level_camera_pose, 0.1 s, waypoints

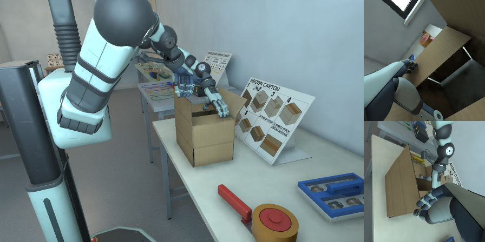R -12 194 721, -4 100 -4, 55 5 83, 5, tips 13 31 105, 18 49 106, 3 49 105, -10 49 102. L 115 327 856, 1 100 -4, -40 5 91, 81, tips 13 31 89, 17 -110 89, 3 -113 89, -11 -112 87. Base. Camera 1282, -2 38 93, 100 5 0
R497549430496600496555505583005t500500500i500500500m500500500r500500500 L529582464501600496460505591081t500500500i500500500m500500500r500500500 B500500500

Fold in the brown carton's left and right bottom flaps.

R491551435483597483570524567005t500499500r500501500 L529583464500600496459503591081t501500501i501500501m500506504
